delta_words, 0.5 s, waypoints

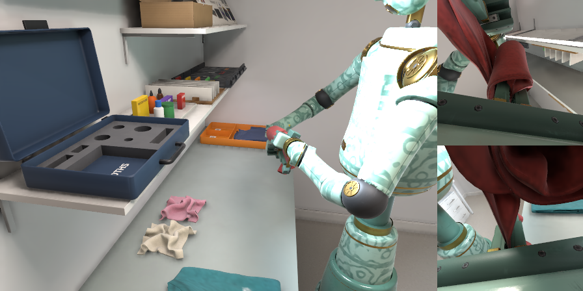R 259 505 1049, 8 28 -96, -100 0 -8, 5. L 227 393 1063, -15 2 99, -89 -43 -13, 4. Base. Camera 1606, 0 38 92, 100 0 0

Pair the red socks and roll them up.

R right 1 near 1 tipaway 0 close 4 L up 2 tipaway 1 tipright 7 close 4
